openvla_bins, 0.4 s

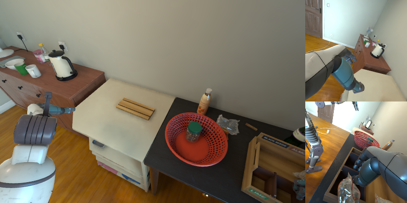R 626 394 565, -17 73 66, -83 -47 31, 26, tips 21 33 154, 30 79 154, 6 79 154. L -420 30 627, 11 -9 99, 99 9 -10, 91, tips 21 -2 153, 30 -113 155, 5 -113 154. Base. Head -14 44. Camera 1528, 0 -72 -69

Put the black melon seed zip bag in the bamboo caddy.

121 77 96 122 134 134 48 128 131 128 128 128 128 128 128 128 128 128 128 128 128 128 194 128 128 128 128 128 128 128 128 128 128 128 128 128 128
